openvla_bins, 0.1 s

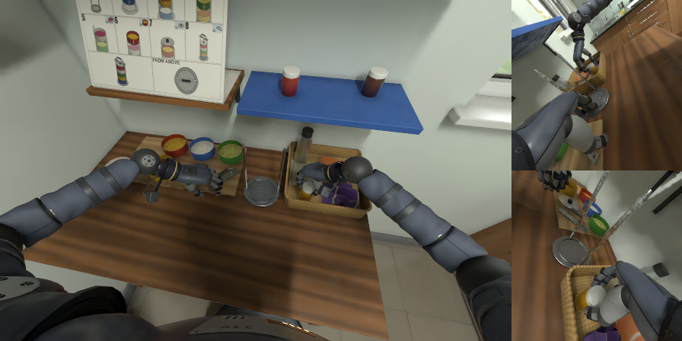R 184 63 718, -1 62 79, -65 -60 47, 37, tips 15 17 124, 23 67 125, 6 71 125, -10 43 56, -22 42 51. L -159 77 682, 18 58 80, -97 23 4, 40, tips 15 -20 125, 21 -75 125, 4 -75 125, -13 -75 122, -28 -77 109. Base. Head 8 52. Camera 698, 0 -62 -79

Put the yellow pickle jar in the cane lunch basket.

128 131 131 128 128 128 59 128 128 127 128 128 128 128 128 128 128 128 128 128 128 128 128 128 128 128 128 128 107 128 128 128 128 128 128 128 128 128 128 128 128 128 128 128 128 128 128 128 128
